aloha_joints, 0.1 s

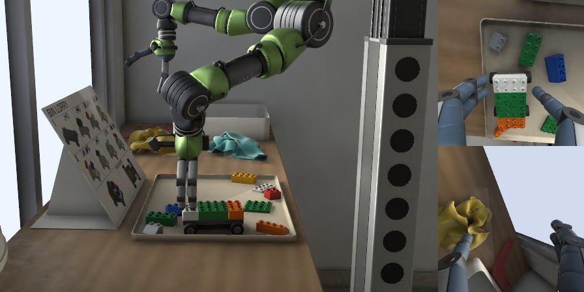R joints 18 17 83 6 -106 -4, 623 -368 254, 58 -5 -81, 78 -25 57, 126, tips 0 -75 146, 12 74 147, -12 74 147. L joints 39 11 62 29 -99 48, 414 426 79, 0 2 -100, -1 -100 -2, 72, tips 0 44 145, 12 -45 147, -12 -45 147. Torso joints 815. Base. Camera 327 1616 453, 2 -98 -22, -100 -2 1
[0.684, 0.200, 1.083, 0.511, -1.732, 0.841, 0.57, 0.000, 0.044, 0.145, 0.012, -0.045, 0.147, -0.012, -0.045, 0.147, 0.322, 0.301, 1.455, 0.108, -1.845, -0.068, 1.00, 0.000, -0.075, 0.146, 0.012, 0.074, 0.147, -0.012, 0.074, 0.147, 0.815, 0.000, 0.000, 0.000]

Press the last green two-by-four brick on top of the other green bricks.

[0.622, 0.266, 1.015, 0.355, -1.870, 0.563, 0.60, 0.000, 0.047, 0.145, 0.012, -0.047, 0.147, -0.012, -0.046, 0.147, 0.322, 0.302, 1.454, 0.108, -1.844, -0.068, 1.00, 0.000, -0.075, 0.146, 0.012, 0.074, 0.147, -0.012, 0.074, 0.147, 0.815, 0.000, 0.000, 0.000]
